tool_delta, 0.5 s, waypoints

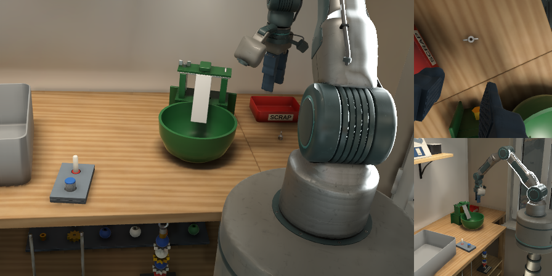R 225 570 1298, 0 100 0, -54 0 -84, 44. Base. Camera 741, 5 50 86, 100 -9 0

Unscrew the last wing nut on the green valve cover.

R394544441499500568497 B500500500
